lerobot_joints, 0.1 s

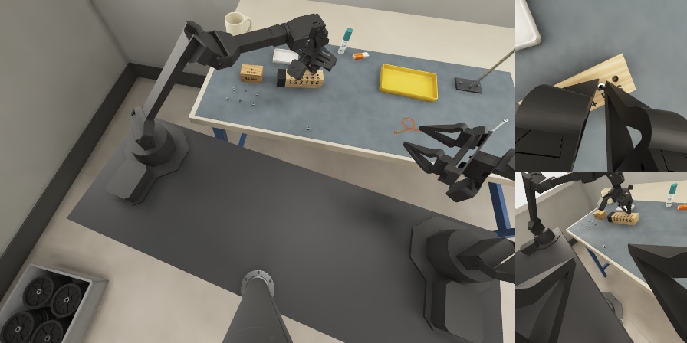R joints 47 -48 149 53 19 126, 219 -220 217, 41 83 -38, 88 -46 -6, 66. L joints 43 46 48 -7 69 -155, 524 64 56, 29 -11 -95, -35 -94 1, 9. Camera -152 21 630, 37 14 -92, 36 -93 0
{"right_j1.pos": 47.1, "right_j2.pos": -48.2, "right_j3.pos": 149.3, "right_j4.pos": 53.0, "right_j5.pos": 19.4, "right_j6.pos": 125.7, "right_grip.pos": 100, "left_j1.pos": 43.4, "left_j2.pos": 46.2, "left_j3.pos": 48.2, "left_j4.pos": -7.1, "left_j5.pos": 68.9, "left_j6.pos": -155.3, "left_grip.pos": 13}

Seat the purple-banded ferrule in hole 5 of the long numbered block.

{"right_j1.pos": 47.1, "right_j2.pos": -48.2, "right_j3.pos": 149.3, "right_j4.pos": 53.0, "right_j5.pos": 19.4, "right_j6.pos": 125.7, "right_grip.pos": 100, "left_j1.pos": 43.4, "left_j2.pos": 46.2, "left_j3.pos": 48.8, "left_j4.pos": -7.1, "left_j5.pos": 68.2, "left_j6.pos": -155.2, "left_grip.pos": 0}
